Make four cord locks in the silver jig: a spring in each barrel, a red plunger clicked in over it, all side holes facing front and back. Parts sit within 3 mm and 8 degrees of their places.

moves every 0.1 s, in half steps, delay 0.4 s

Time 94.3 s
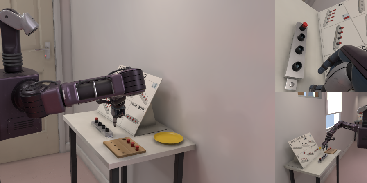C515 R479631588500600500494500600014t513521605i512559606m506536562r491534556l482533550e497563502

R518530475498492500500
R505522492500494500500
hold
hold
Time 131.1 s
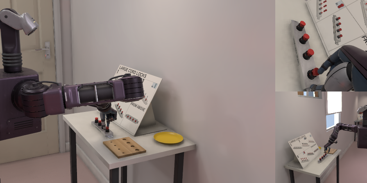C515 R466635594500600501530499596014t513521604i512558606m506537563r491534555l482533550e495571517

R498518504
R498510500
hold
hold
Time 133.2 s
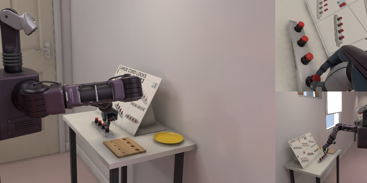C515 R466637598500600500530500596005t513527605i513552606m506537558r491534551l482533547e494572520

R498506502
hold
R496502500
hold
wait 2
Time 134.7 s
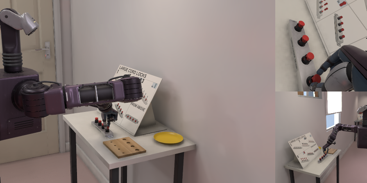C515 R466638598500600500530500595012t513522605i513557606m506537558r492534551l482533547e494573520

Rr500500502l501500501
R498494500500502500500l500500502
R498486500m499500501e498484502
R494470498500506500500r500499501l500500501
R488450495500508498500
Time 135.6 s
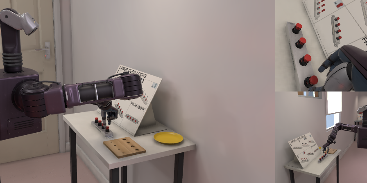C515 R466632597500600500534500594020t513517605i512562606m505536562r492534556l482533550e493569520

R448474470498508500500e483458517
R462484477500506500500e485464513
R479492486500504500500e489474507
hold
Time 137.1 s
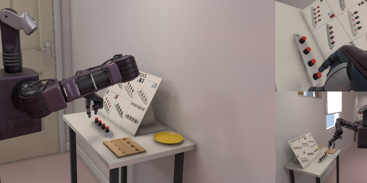C515 R451619587500600500543500590020t513517605i512562606m505536562r492533556l482533550e489555523

done
